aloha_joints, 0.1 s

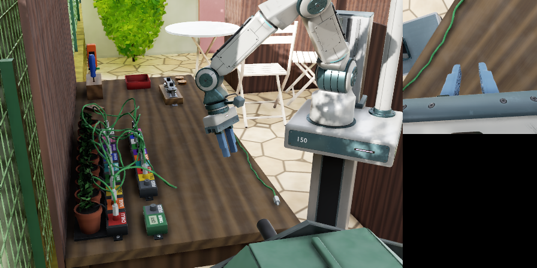R joints 5 39 -45 114 50 61 21, 425 -222 104, 6 33 -94, 98 -19 0, 29. Torso joints 562. Base. Camera 1598 255 699, -83 -40 -39, -44 90 0
[0.093, 0.686, -0.778, 1.993, 0.875, 1.069, 0.361, 0.26, 0.562, 0.000, 0.000, 0.000]

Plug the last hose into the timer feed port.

[0.122, 0.648, -0.738, 2.099, 1.011, 1.080, 0.408, 0.26, 0.562, 0.000, 0.000, 0.000]
